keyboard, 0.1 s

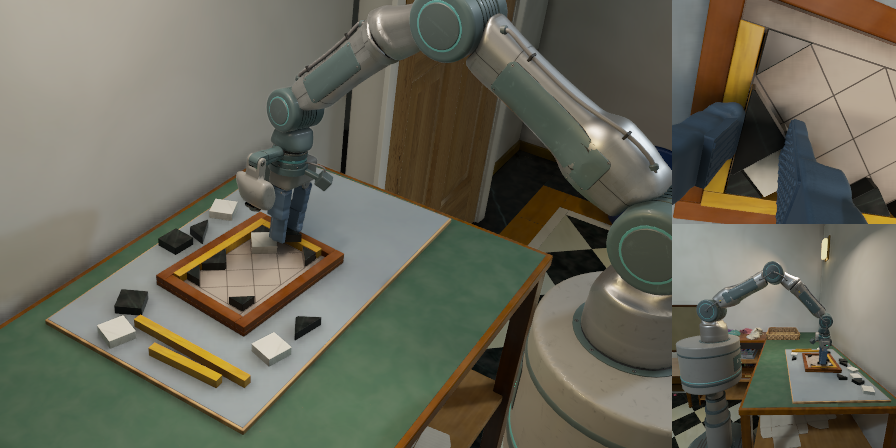R -47 908 1287, -8 99 -11, -60 -13 -79, 28. Base. Camera 972, 4 56 83, 100 -6 0

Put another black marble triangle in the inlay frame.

> a1 f3 x1
